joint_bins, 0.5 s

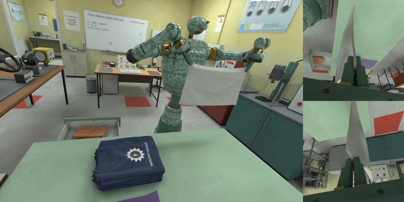R joints 65 56 -34 123 -107 102 126, 380 -168 1357, 17 64 -75, -98 11 -13, 5. L joints 95 75 -69 116 -100 104 105, 383 288 1344, 17 -42 -89, 99 8 15, 3. Torso joints 523. Base. Camera 1132 -632 1459, -86 29 -41, 26 96 13

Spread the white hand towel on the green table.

131 130 129 132 130 127 131 16 123 129 139 131 126 132 129 11 91 128 128 128
